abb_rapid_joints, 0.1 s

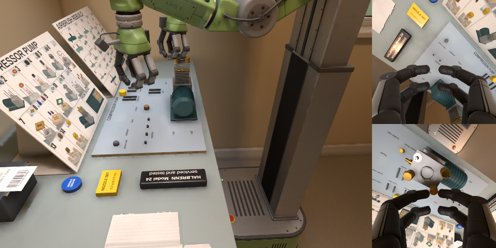R joints -33 -30 69 73 131 132 42, 398 6 1000, 10 6 -99, -53 85 0, 14, tips 18 -15 130, 18 15 131, -18 14 130, -18 -14 131. L joints 6 -12 59 65 120 148 -115, 490 238 1007, 0 0 -100, 65 -76 0, 15, tips 19 15 131, 18 -16 131, -18 -15 130, -18 15 130. Torso joints 840. Base. Camera 390 846 1278, -4 -83 -55, -100 5 0
T_ROB_R: MoveAbsJ [-32.9,-30.2,68.7,73.1,131.4,132.1,42.5], vmax, fine, tool0;
T_ROB_R: g_MoveTo 13.8;
T_ROB_R: Set_thumb [18.2,-14.7,130.3];
T_ROB_R: Set_index [18.4,15.0,130.8];
T_ROB_R: Set_middle [-18.4,14.4,130.1];
T_ROB_R: Set_ring [-18.4,-14.5,130.9];
T_ROB_L: MoveAbsJ [5.6,-11.5,59.1,65.0,120.1,147.6,-115.1], vmax, fine, tool0;
T_ROB_L: g_MoveTo 14.9;
T_ROB_L: Set_thumb [18.6,15.4,130.8];
T_ROB_L: Set_index [18.4,-15.5,130.8];
T_ROB_L: Set_middle [-18.4,-15.3,130.4];
T_ROB_L: Set_ring [-18.4,14.8,130.3];
Set_torso [840.0];
Set_base [0.0,0.0,0.0];

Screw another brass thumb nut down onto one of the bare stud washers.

T_ROB_R: MoveAbsJ [-31.9,-32.0,72.5,69.6,135.8,130.8,14.3], vmax, fine, tool0;
T_ROB_R: g_MoveTo 14.3;
T_ROB_R: Set_index [18.4,15.7,130.7];
T_ROB_R: Set_middle [-18.4,14.5,130.0];
T_ROB_R: Set_ring [-18.4,-14.3,131.1];
T_ROB_L: Set_thumb [18.6,15.2,130.7];
T_ROB_L: Set_index [18.4,-15.6,131.0];
T_ROB_L: Set_middle [-18.4,-14.5,130.4];
T_ROB_L: Set_ring [-18.4,15.1,130.5];
Set_base [0.1,0.0,0.0];
